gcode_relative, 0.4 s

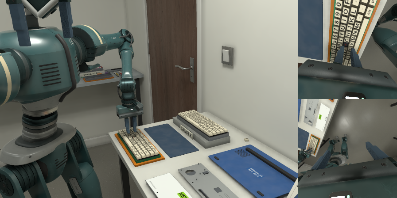R 330 -254 552, 0 0 -100, 0 -100 0, 110. L 171 324 64, -1 0 -100, -70 -72 0, 21. Base. Camera 751 -693 599, -41 86 -32, 91 41 -6

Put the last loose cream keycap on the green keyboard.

T2 G91 G1 X0.2 Y16.6 Z11.6 A0.0 B0.0 C0.0 S27.7
